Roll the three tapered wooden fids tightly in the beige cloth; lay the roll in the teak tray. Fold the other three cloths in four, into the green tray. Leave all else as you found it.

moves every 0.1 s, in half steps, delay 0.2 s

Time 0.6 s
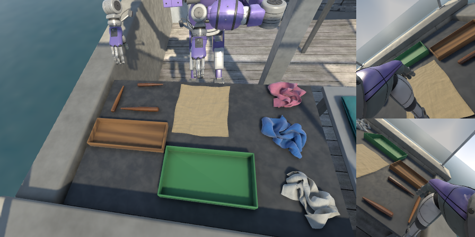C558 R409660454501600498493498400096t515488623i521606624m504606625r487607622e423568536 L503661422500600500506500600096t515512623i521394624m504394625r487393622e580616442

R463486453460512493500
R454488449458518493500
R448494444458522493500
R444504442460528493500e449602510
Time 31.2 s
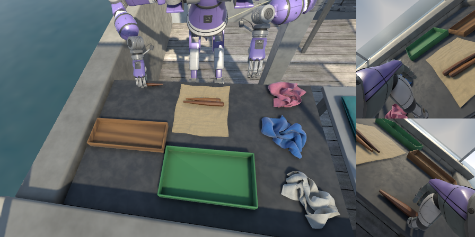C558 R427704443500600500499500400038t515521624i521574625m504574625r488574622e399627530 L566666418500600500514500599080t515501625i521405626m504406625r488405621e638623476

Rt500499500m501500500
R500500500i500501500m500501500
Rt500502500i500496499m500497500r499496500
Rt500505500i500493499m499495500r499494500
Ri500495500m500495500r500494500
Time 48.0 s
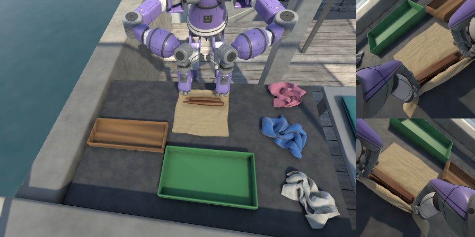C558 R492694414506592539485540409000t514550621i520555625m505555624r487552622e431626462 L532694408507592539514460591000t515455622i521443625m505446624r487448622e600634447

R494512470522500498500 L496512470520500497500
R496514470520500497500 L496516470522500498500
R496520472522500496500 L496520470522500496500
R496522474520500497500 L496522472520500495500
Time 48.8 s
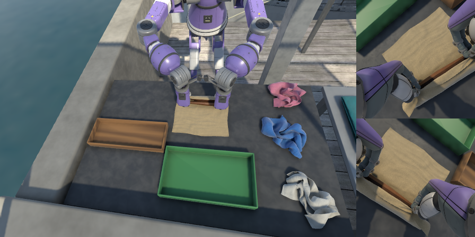C558 R490699404510575565488566426000t514550621i520555625m505555624r487552622e448632453 L530699397511575566512433574000t515454622i521443625m505446624r487448622e574637442

R498500500
R498500500500500500500
hold
hold
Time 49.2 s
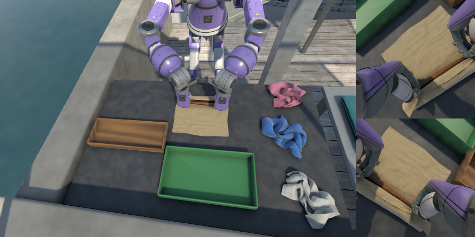C558 R490699403511574566488567427000t514550621i520555625m505555624r487552622e450633453 L530699397511574566512433573000t515454622i521443625m505446624r487448622e572637443

hold
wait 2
R500500502 L500500502 B501500500
R500500506 L502500506 B503500500
R499500508 L501500508502500500500 B505500500
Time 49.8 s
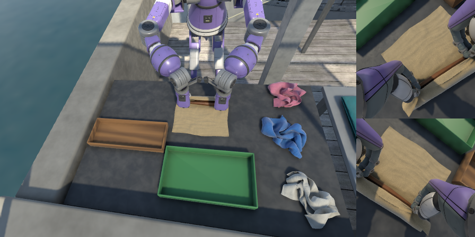C558 R490699403511574566488567427000t514550621i520555625m505555624r487552622e450633453 L530699397511574566512433573000t515454622i521443625m505446624r487448622e572637443

R501500512 L501502512 B506500500
R501500516 L501502516 B508500500
R501500520 L501500520 B510500500
R500500522 L500500522 B512500500
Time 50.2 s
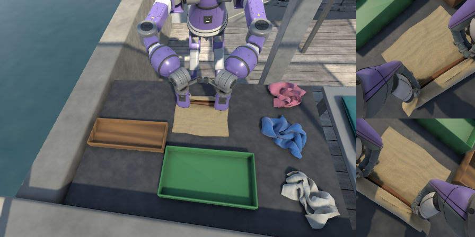C558 R490699403511574566488567427000t514550621i520555625m505555624r487552622e448633452 L530699397511574566512433573000t515454622i521443625m505446624r487448622e574637441

R502500524e481492507 L500500524 B513500500
R502500526 L502500526 B513500500
R502500530 L504500530e530496502 B514500500
R500502532502500500500 L502500532 B515500500
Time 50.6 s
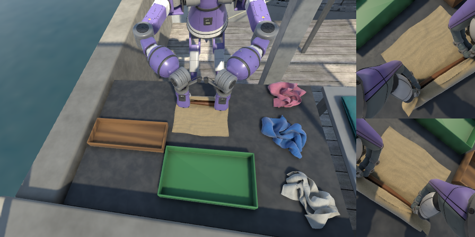C558 R490699403510574566488567427000t514550621i520555625m505555624r487552622e443632449 L530699397511574566512433573000t515454622i521443625m505446624r487448622e579638436

R500500532 L502500532 B517500500
R502500532 L502502530 B517500500
R502500532 L502500532 B517500500
R502500532 L502500532 B516500500
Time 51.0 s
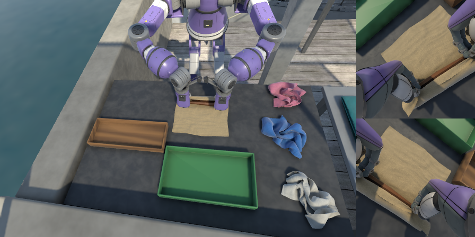C558 R490699403511574566488567427000t514550621i520555625m505555624r487552622e438632445 L530699397511574566512433573000t515454622i521443625m505446624r487448622e585638431

R502500532 L502500532 B516500500
R502500530 L502500530 B515500500
R502500528e485492509 L502500530 B515500500
R500500526 L502500526 B514500500
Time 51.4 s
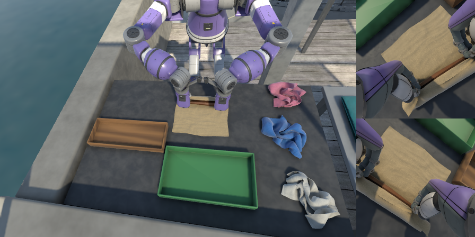C558 R490699403511574566488567427000t514550621i520555625m505555624r487552622e434631440 L530699397511574566512433573000t515454622i521443625m505446624r487448622e590638425

R500500524 L500500524 B513500500
R500500522 L501500520 B511500500
R501500520 L501500520 B509500500
R501500516 L501500516 B508500500
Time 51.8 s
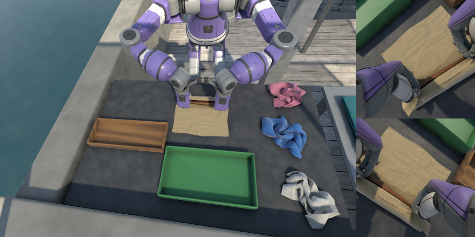C558 R490699403511574566488567427000t514550621i520555625m505555624r487552622e430631436 L530699397511574566512433573000t515454622i521443625m505446624r487448622e593639420

R501500512 L501500512 B506500500
R499500508 L501500508 B504500500
hold
hold
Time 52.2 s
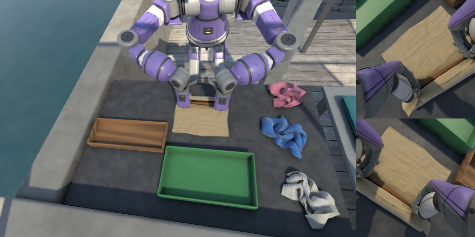C558 R490699403511574567488567427000t514550621i520555625m505555624r487552622e428631433 L530699397511574566512433573000t515454622i521443625m505446624r487448622e594639417

L500500502
R500500500
L500500500
hold
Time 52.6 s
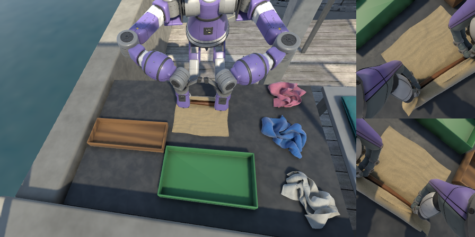C558 R490699403511574567488567427000t514550621i520555625m505555624r487552622e428631433 L530699397511574566512433573000t515454622i521443625m505446624r487448622e595639417

hold
R500502498502500500500 L500502498502500500500
R500502496504500500500 L498502496504500500500
R499504492506500498500 L498504494506500498500
R499504492506500498500 L499504492506500498500
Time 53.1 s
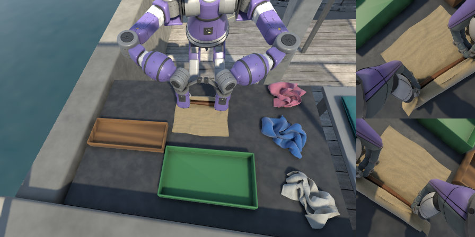C558 R490700403511573567488568428000t514550621i520555625m505555624r487552622e428631433 L530700397511573567512432572000t515454622i521443625m505446624r487448622e595639417

R501504492506500498500 L499506490506500498500
R501504492506500498500 L499504490506498500500
R499504492506500498500 L500504494506498500500
L500502496
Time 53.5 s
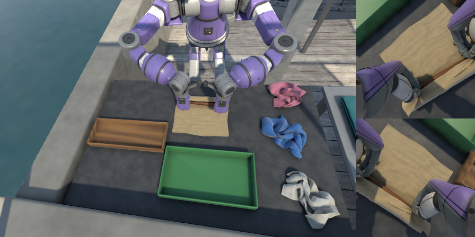C558 R490700401511570571489571431000t514550621i520555625m505555624r487552622e430632432 L530700395512570571511429569000t515454622i521443625m505446624r487448622e592640416

R500502498
hold
R500500500
hold
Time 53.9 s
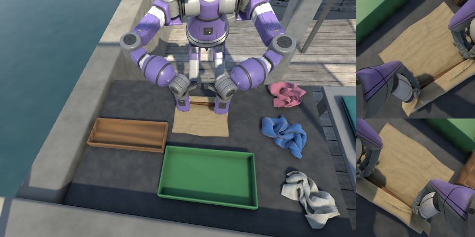C558 R490701401512568572489573432000t514550621i520555625m505555624r487552622e431632431 L530701394511568572511427568000t515454622i521443625m505446624r487448622e591641416

Rt504516492 Lt502483492i499514495
Rt503510496i500489496m500496499r500501500 Lt502487495i499512496m500503499
Rt502496501i501497499m499500500r500505500 Lt502489495i499510496
Rt502487503i501502500m499503501r500507500 Lt501494498i499507498m500501500r500499500
Rt502485504m500504501 Lt500503501i499503499m500498501r500496500
Rt501489503i500502500 Lt500509502i499499500m500496501r500494500
Lt500510502
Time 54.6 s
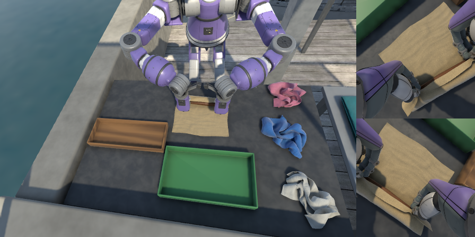C558 R490701401512568572489573432000t514547621i521556625m504555624r487555622e431632431 L530701394511569572511427568000t515455622i522443625m504446624r487448622e591640416

Lr500497500
Rt500498500i500503500m500502500r500502500 Lt500505500i500497500m500497500r500497500
R500500498 Lt500503500r500497500
Rt500498500 L500500498i500498500
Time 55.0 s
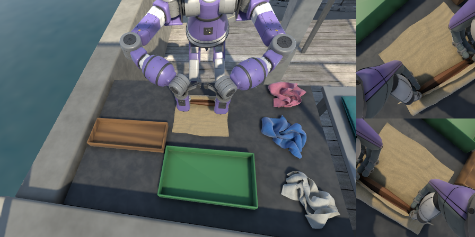C558 R490701401512568572489573432007t515536624i521557625m504558625r487559622e431632431 L530701394511569572511427568007t515464624i521443625m504442625r487442622e591640416

hold
Rt500497500i500502500m500502500r500503500 Lt500502500i500497500m500497500r500497500
hold
R500500498m500502500r500502500
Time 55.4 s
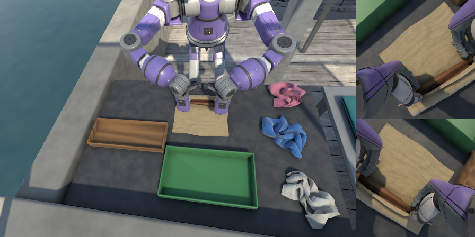C558 R490701400512568572489573432011t515534624i521560625m504560625r487560622e431632431 L530701394511568572511427568012t515467624i521440625m504440625r487439622e591640416

hold
Rt500498500i500503500m500503500r500502500 L500500498t500503500i500498500m500498500r500498500
R498500496t500498500 L498500494
R497500490t500497500r500502500 L497500490t500503500i500497500m500497500r500497500
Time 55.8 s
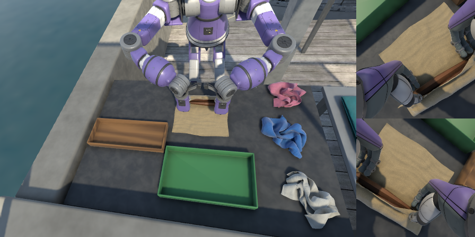C558 R490701400512568572489573432016t515531624i521562625m504562625r487563622e432633431 L530701394511569572511427568016t515468624i521438625m504437625r487437622e591640416

R497500482i500502500m500502500r500502500 L497502482
R498500476498500500500t500497500i500502500m500502500r500503500 L498502476498500500500t500502500i500497500m500498500r500498500
R496502474496500502500m500502500 L496500474496500500500
R496500474494500502500t500497500i500502500m500502500r500502500 L496500474496500500500t500504500i500497500m500497500r500497500
